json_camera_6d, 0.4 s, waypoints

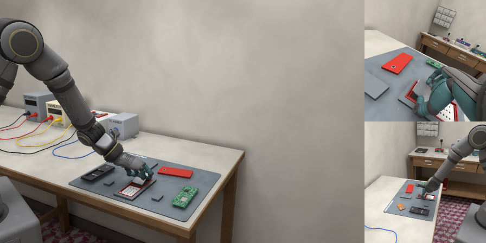R -131 183 881, 18 78 60, 90 11 -42, 20, tips 14 17 90, 14 62 91, 5 38 54. Base. Camera 447, 2 -96 -28
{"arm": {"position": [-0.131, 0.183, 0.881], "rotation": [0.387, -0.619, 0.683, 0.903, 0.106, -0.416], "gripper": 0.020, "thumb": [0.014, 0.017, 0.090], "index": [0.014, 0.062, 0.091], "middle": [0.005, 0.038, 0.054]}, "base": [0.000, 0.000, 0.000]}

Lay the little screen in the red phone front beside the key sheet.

{"arm": {"position": [-0.132, 0.193, 0.882], "rotation": [0.387, -0.609, 0.692, 0.903, 0.098, -0.418], "gripper": 0.005, "thumb": [0.013, 0.020, 0.089], "index": [0.014, 0.058, 0.090], "middle": [0.005, 0.037, 0.055]}, "base": [0.000, 0.000, 0.000]}
